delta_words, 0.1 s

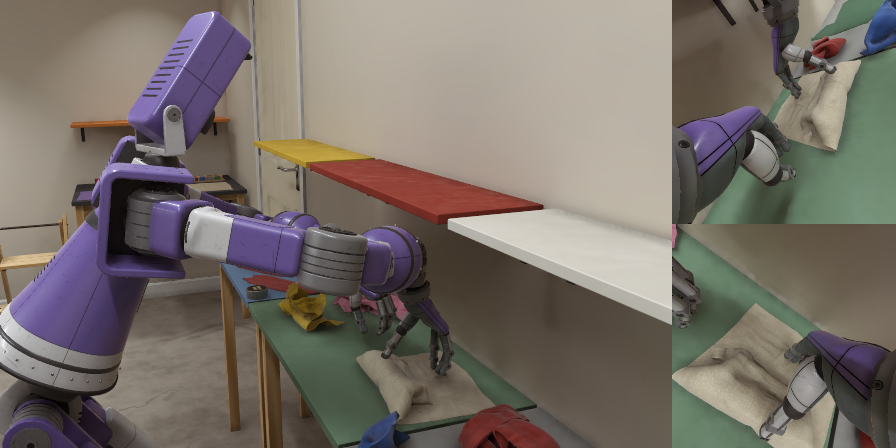R 141 548 1214, -35 93 -10, 88 37 30, 96, tips 15 -12 123, 21 104 125, 4 106 125, -13 107 122. L 70 548 1383, 8 100 -5, -88 9 47, 22, tips 15 -29 124, 21 -65 125, 4 -65 125, -12 -66 122. Base. Camera 605, 0 22 98, 100 2 0

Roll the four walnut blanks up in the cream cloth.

R left 4 up 3 near 1 tipaway 1 tipright 3t500500500i500502500m500500500r500500500 L right 17 down 1 near 8 tipnear 1 tipright 1 open 1t500500500i500500500m500500500r500500500 B500500500
